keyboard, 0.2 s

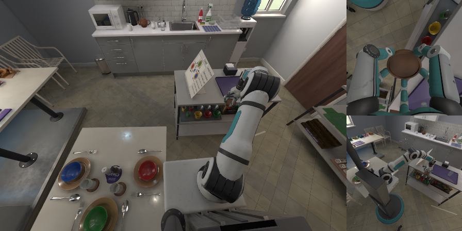R 486 710 657, 0 100 0, 44 0 90, 78, tips 0 -46 147, 44 -15 146, 28 38 147, -28 38 146, -45 -14 146. Base. Head -5 54. Camera 947, 0 81 59, 100 0 0

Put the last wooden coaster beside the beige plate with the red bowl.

> x15 B -26 21 0.7
